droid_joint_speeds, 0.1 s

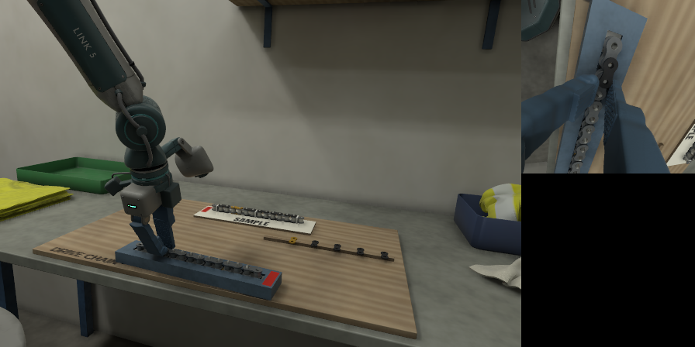R joints 40 8 139 25 21 39, 355 -222 55, 28 -4 -96, 94 -19 28, 13. Torso joints 64. Base. Camera -247 -481 345, 97 13 -22, 14 -99 5

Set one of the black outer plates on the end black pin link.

[0.00, 0.00, -0.03, -0.07, 0.03, 0.06, 0.69, 0.000, 0.000, 0.000, 0.00]
